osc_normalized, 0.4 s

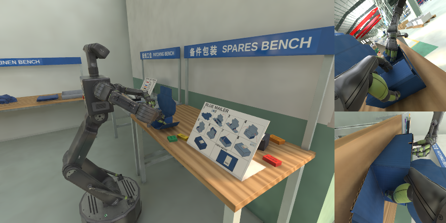R 490 -152 30, 73 2 -68, 0 100 3, 0, tips 16 41 124, 23 53 125, 7 52 125, -10 43 56, -22 42 50. L 478 92 82, -2 -45 -89, 5 89 -45, 63, tips 15 -8 125, 24 -85 125, 6 -86 125, -10 -40 66, -21 -39 60. Base. Camera -119 -1263 543, 47 83 -31, 86 -50 -3

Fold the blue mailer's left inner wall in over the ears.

[0.000, -0.002, 0.000, 0.000, 0.000, 0.000, 0.99, -0.006, -0.006, 0.007, 0.000, 0.000, 0.000, 0.000, 0.000, 0.000, 0.000, 0.000, 0.000, 0.000, 0.000, 0.000, -0.003, -0.084, -0.077, 0.201, -0.006, -0.003, -0.31, 0.000, 0.000, 0.000, 0.000, 0.000, 0.000, 0.000, 0.000, 0.000, 0.000, 0.000, 0.000, 0.000, 0.000, 0.000, 0.000, 0.000, 0.000]
